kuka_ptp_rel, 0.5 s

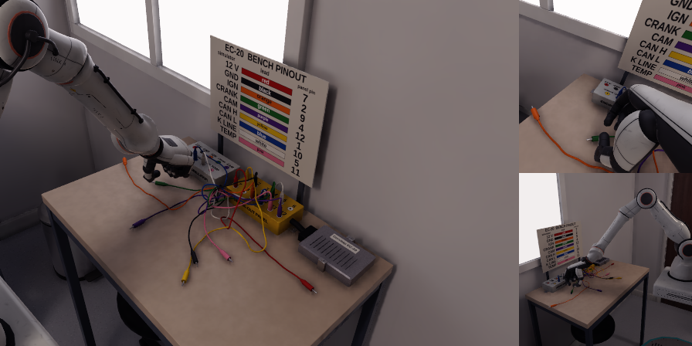R joints -21 36 108 -7 -7 39, 682 286 41, 2 33 -94, 100 -1 2, 5, tips 24 48 154, 25 87 157, 9 62 105, -14 57 94, -30 56 85. Torso joints 582. Base. Camera 57 -570 778, 65 51 -57, 65 -76 6

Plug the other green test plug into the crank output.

PTP_REL {A1 1.82, A2 1.46, A3 -1.74, A4 -39.68, A5 -2.47, A6 34.47}
GRIP(4.7)
